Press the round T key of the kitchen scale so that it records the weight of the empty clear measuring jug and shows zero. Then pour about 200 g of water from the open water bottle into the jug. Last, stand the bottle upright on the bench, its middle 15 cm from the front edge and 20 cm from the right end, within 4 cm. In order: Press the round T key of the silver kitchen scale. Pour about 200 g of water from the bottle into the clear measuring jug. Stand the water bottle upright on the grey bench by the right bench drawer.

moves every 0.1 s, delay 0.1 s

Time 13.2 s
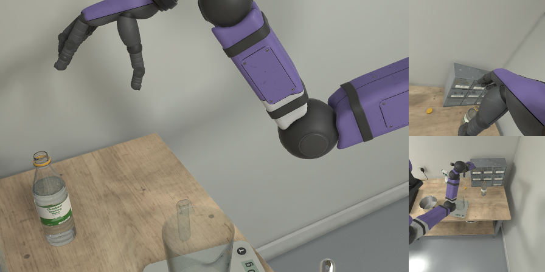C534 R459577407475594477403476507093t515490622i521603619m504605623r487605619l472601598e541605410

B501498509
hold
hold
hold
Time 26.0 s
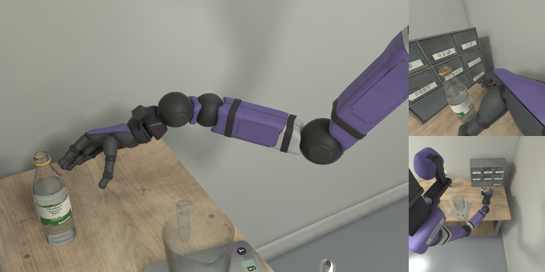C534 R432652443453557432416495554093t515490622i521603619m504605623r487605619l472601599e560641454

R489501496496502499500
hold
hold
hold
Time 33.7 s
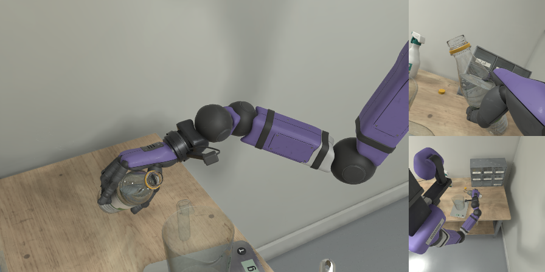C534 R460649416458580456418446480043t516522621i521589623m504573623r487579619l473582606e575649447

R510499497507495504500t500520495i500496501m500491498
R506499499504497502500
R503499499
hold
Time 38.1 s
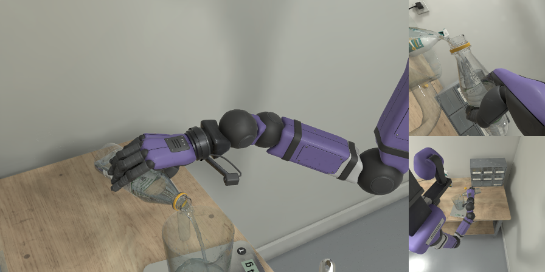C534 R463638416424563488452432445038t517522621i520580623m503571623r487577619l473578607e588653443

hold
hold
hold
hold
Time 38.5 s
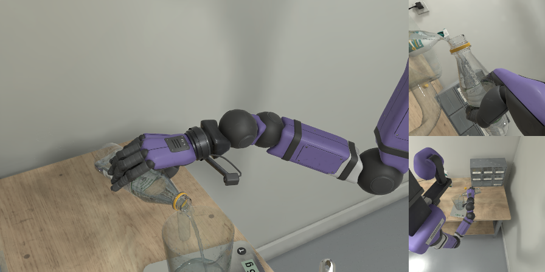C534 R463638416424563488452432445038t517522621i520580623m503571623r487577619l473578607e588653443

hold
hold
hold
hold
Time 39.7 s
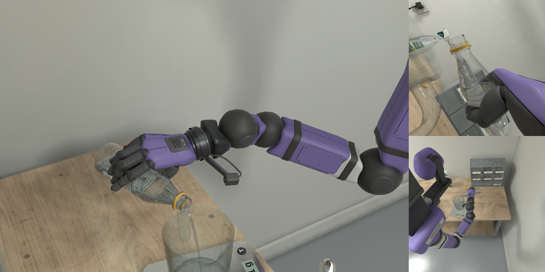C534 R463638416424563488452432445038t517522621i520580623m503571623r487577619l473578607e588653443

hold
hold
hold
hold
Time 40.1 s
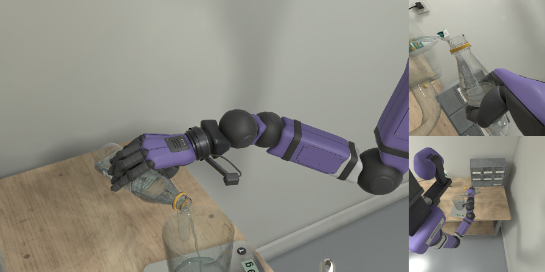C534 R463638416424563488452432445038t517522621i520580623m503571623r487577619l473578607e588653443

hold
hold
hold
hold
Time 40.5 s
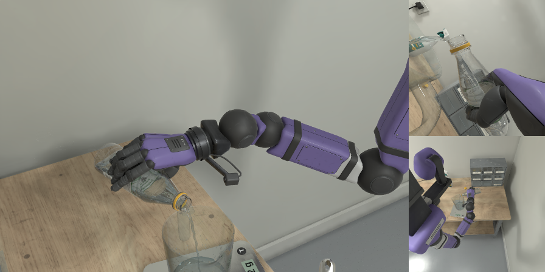C534 R463638416424563488452432445038t517522621i520580623m503571623r487577619l473578607e588653443

hold
hold
hold
hold
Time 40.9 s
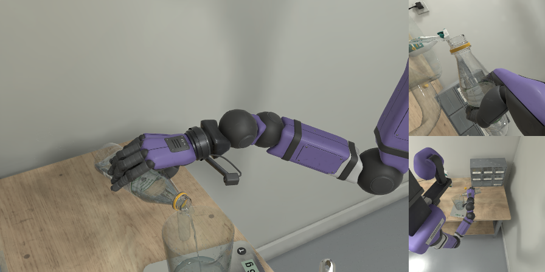C534 R463638416424563488452432445038t517522621i520580623m503571623r487577619l473578607e588653443

hold
hold
hold
hold
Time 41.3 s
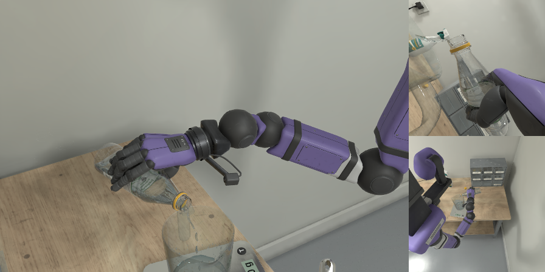C534 R463638416424563488452432445038t517522621i520580623m503571623r487577619l473578607e588653443

hold
hold
hold
hold
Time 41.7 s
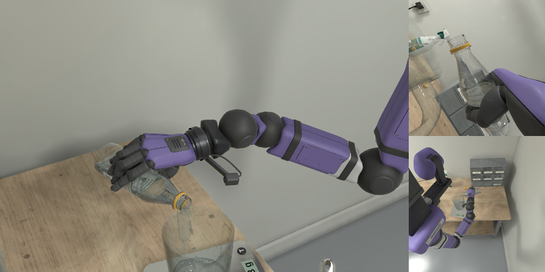C534 R463638416424563488452432445038t517522621i520580623m503571623r487577619l473578607e588653443

hold
hold
hold
hold
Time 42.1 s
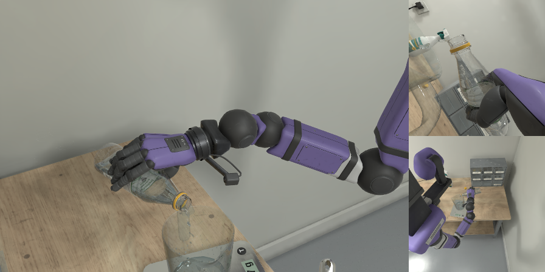C534 R463638416424563488452432445038t517522621i520580623m503571623r487577619l473578607e588653443

hold
hold
hold
hold
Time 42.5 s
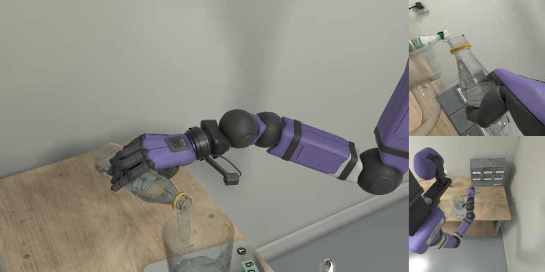C534 R463638416424563488452432445038t517522621i520580623m503571623r487577619l473578607e588653443

hold
hold
hold
hold
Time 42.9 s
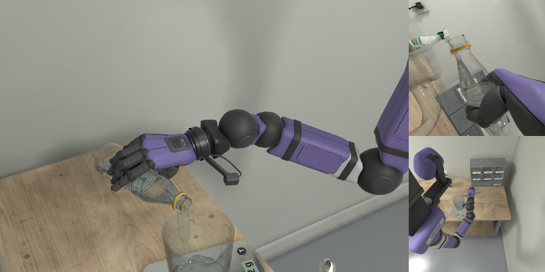C534 R463638416424563488452432445038t517522621i520580623m503571623r487577619l473578607e588653443

hold
hold
hold
hold
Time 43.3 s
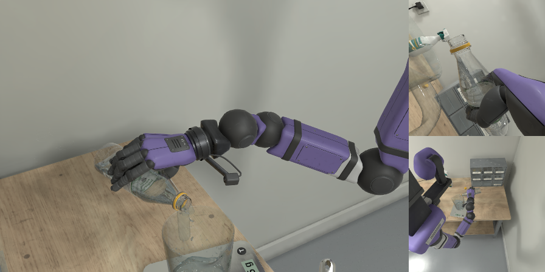C534 R463638416424563488452432445038t517523621i520580623m503571623r487577619l473578607e588653443

hold
hold
hold
hold
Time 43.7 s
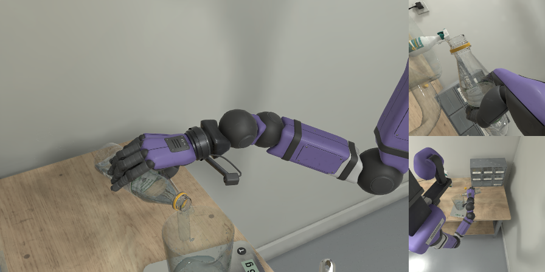C534 R463638416424563488452432445038t517523621i520580623m503571623r487577619l473578607e588653443

hold
hold
hold
hold
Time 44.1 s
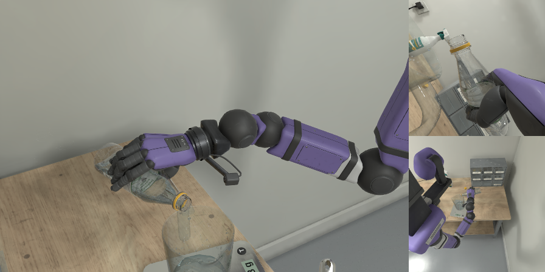C534 R463638416424563488452432445038t517523621i520580623m503571623r487577619l473578607e588653443

hold
hold
hold
hold
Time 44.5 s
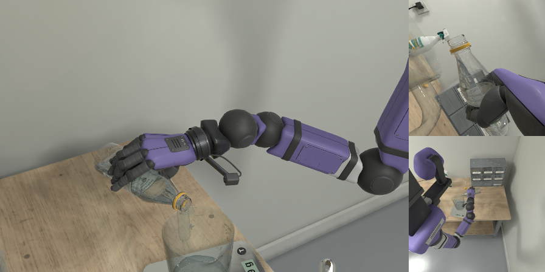C534 R463638416424563488452432445038t517523621i520580623m503571623r487577619l473578607e588653443

hold
hold
hold
hold
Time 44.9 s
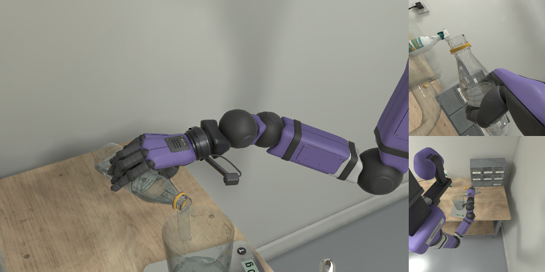C534 R463638416424563488452432445038t517523621i520580623m503571623r487577619l473578607e588653443

hold
hold
R500500500500500499500
R500505501496500494500
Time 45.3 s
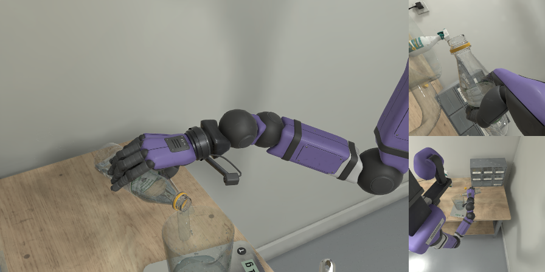C534 R463638416424564488452432445038t517523621i520580623m503571623r487577619l473578607e588653443

R499511501491500490500
R499515501489500487500
R500515500488500486500
R499512501488500486500
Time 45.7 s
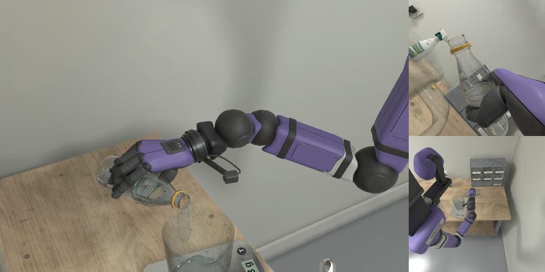C534 R463644415434572479442433454038t517523621i520580623m503571623r487577619l473578607e586652443

R499509501488500486500
R499506501489500487500
R499505501491500489500
R500503500495500493500
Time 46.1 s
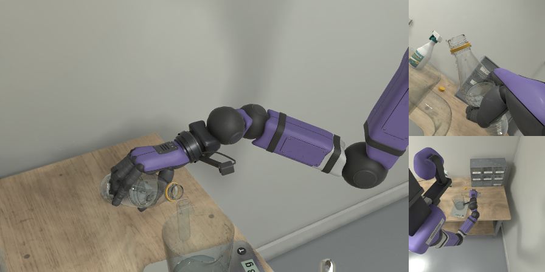C534 R463648415449579466429439466038t517523621i520580623m503571623r487577619l473578607e581651445

hold
R500499500
hold
hold
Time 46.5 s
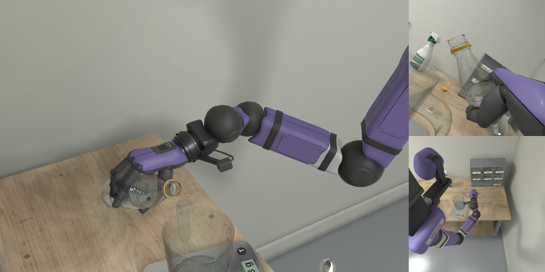C534 R463648415452580463426441467038t517523621i520580623m503571623r487577619l473578607e579651446

hold
hold
hold
hold
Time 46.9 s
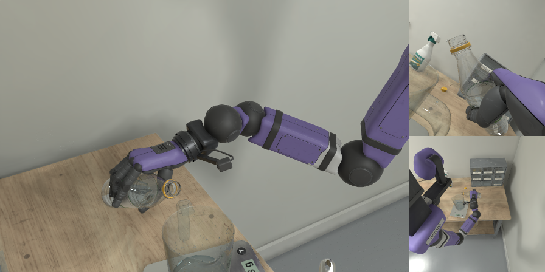C534 R463648415452580463426441467038t517523621i520580623m503571623r487577619l473578607e579650446

hold
R499500503499501500500
R498500507497503499500
R497500513494505497500
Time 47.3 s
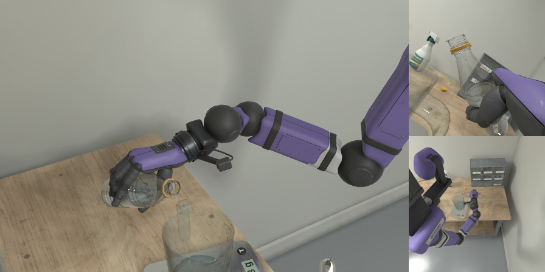C534 R463649416452579463426441469038t517523621i520580623m503571623r487577619l473578607e579651446

R495500518491507495500
R493501523488509494500
R492501526486511494500
R492501527486511493500
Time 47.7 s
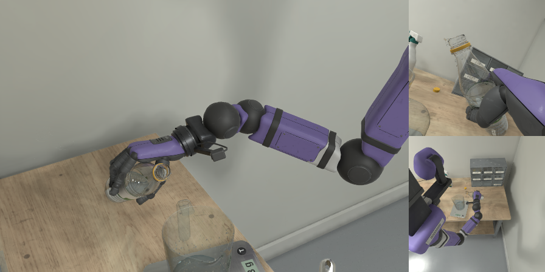C534 R461649424453577456419443487038t517523621i520580623m503571623r487577619l473578607e579651448

R492502527486511493500
R491502528487511493500
R492503527487511493500i500493500m501486496
R492503527486511493500
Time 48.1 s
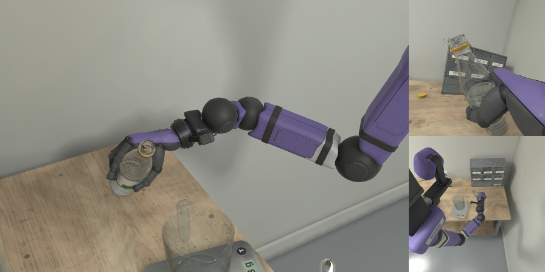C534 R457650435453571448413452511038t517523621i520580623m503571623r487577619l473578607e579650450

R493504527486511493500
R492505527486511493500
R492506527487511494500
R492508527487511493500
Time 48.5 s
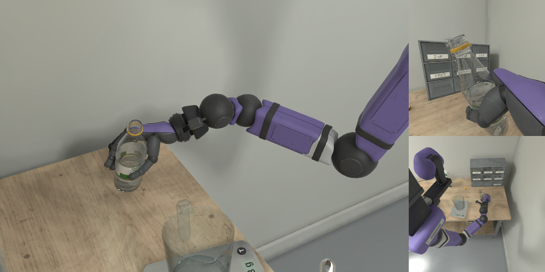C534 R454652447451564441413466535037t517523621i520580623m504571623r487577619l473578607e577650452

R493508527486511493500
R492509526486511493500
R493511526487511493500
R493510524488510494500
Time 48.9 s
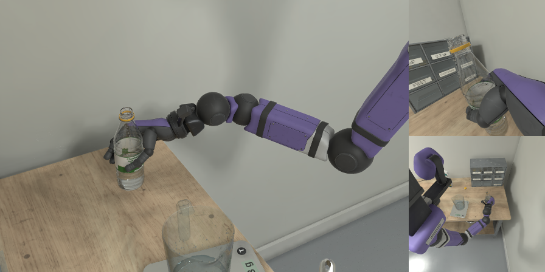C534 R451656458447556436417484554037t517523621i520580623m504571623r487577619l473578607e576649455

R494508521489509495500
R496506515492507496500
R498503509496504497500
R499501504
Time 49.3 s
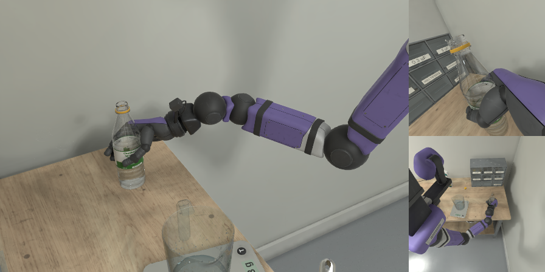C534 R449659466444550435423498564037t517523621i520580623m504571623r487577619l473578607e574648457

R499500501
R500500500500500500500
hold
R500499500
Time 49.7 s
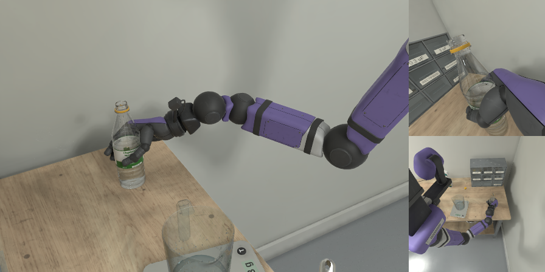C534 R448659466443550435424499565037t517523621i520580623m504571623r487577619l473578607e574647457

hold
hold
R500500500500500499500
hold
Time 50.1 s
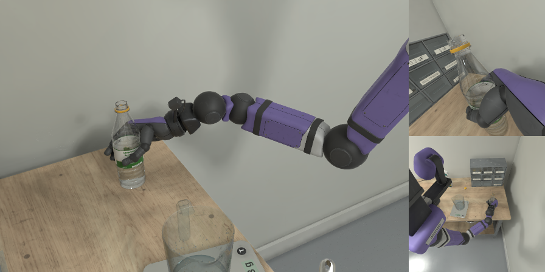C534 R448659466443550435424499565037t517523621i520580623m504571623r487577619l473578607e574647457

R499499500500500500500
hold
hold
hold
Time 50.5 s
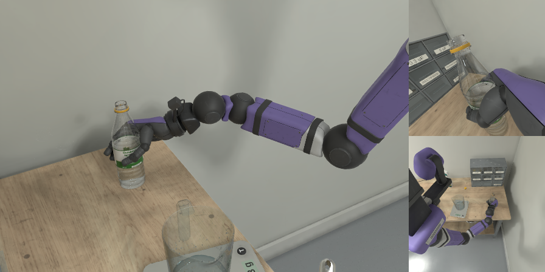C534 R448659466444550435424499565037t517523621i520580623m504571623r487577619l473578607e574647457

hold
hold
hold
hold
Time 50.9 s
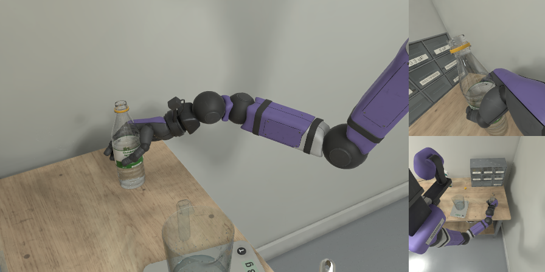C534 R448659466444550435424499565037t517523621i520580623m504571623r487577619l473578607e574647457

hold
hold
hold
hold
